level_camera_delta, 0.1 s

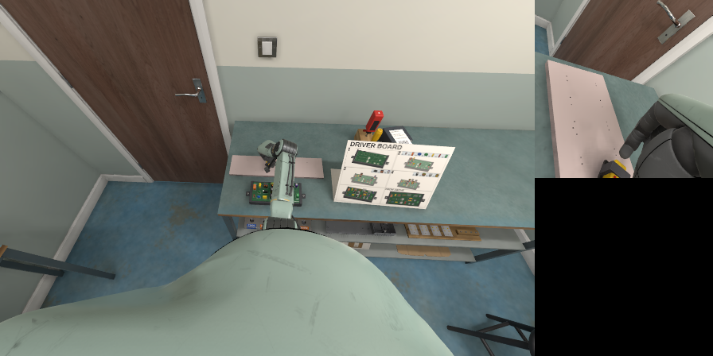R 4 846 641, 11 98 14, -64 -4 77, 21, tips 20 28 149, 20 84 150, 8 53 89, -13 48 80. Base. Camera 899, 0 84 54, 100 0 0

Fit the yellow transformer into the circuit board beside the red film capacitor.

R500507500500500500499t500501500i500500500m500499500r500500501 B500500500
